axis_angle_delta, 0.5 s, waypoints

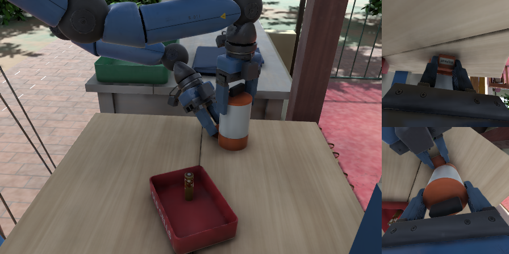R 674 -129 113, 0 1 -100, 90 44 1, 76. L 642 -86 22, 44 -55 -70, 79 62 1, 32. Base. Camera 466 -805 457, 12 85 -51, 99 -14 1

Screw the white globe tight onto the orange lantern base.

right position: 0.0 -0.1 -0.1; rotation: 0.00 0.01 -1.00 56.1; gripper: 7.2
left position: 0.1 0.1 0.0; rotation: -0.23 0.67 0.71 0.6; gripper: 0.0
base: 0.0 0.0 0.0
